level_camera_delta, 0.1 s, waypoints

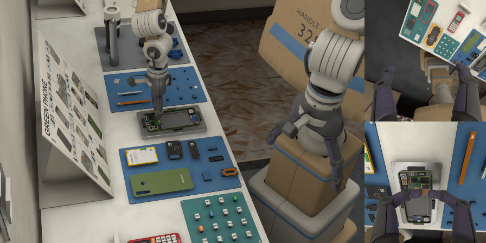R -15 1060 1141, 1 100 -4, -20 4 98, 10, tips 0 -14 130, 0 13 130. L 259 679 619, 0 100 0, -69 0 72, 126, tips 0 75 146, 0 -74 147. Base. Camera 1096, 4 69 72, 100 -6 0

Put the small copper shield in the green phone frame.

R491507470499494500490t500503498i500496497 L501500500500500500500 B500500501
